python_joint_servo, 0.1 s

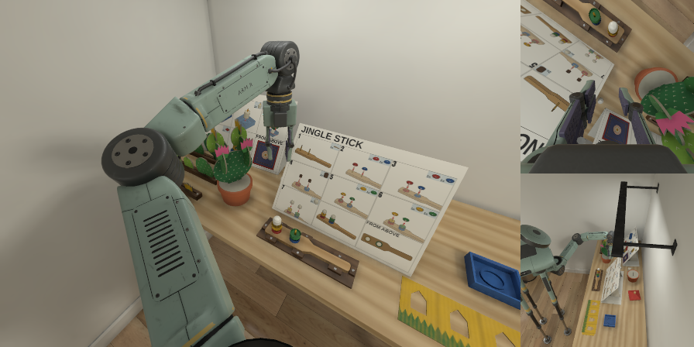R joints -39 109 76 80 -112 -107 132, 757 -53 214, -6 -5 -100, 0 100 -5, 39. Torso joints 604. Base. Camera 242 0 545, 78 0 -62, 0 -100 0
arm.servo_j([-0.675, 1.899, 1.322, 1.400, -1.948, -1.861, 2.305])
arm.gripper.move(0.039)
torso.move(0.604)
base.move(0.000, 0.000, 0.000)

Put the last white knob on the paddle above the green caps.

arm.servo_j([-0.542, 1.921, 1.385, 1.112, -1.913, -1.900, 2.320])
